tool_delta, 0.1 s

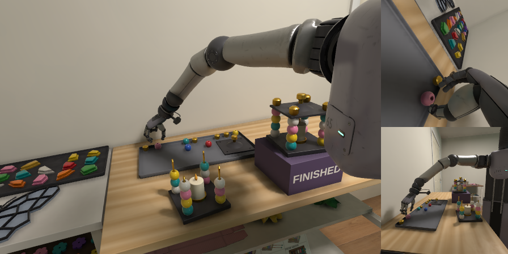R -174 365 846, -2 97 23, -100 0 -9, 35, tips 12 15 105, 20 64 106, 6 63 105, -8 34 55. Base. Camera 1239, -3 36 93, 100 9 0

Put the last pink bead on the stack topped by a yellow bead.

R500501523500499501501t500500500i500500500m500500500r500500500 B500500500
